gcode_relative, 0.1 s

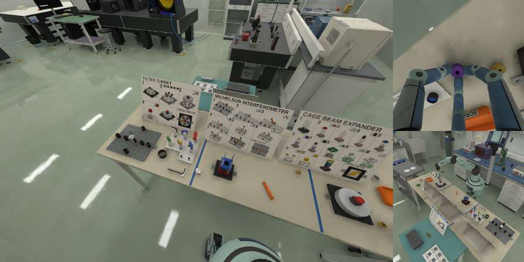R 311 -587 7, 0 -1 -100, 88 48 0, 19, tips 0 -22 146, 16 9 146, -11 7 146. Base. Camera 41 235 699, 59 20 -78, 33 -95 0

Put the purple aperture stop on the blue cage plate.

G91 G1 X0.3 Y2.2 Z16.5 A0.0 B0.0 C0.5 S4.3
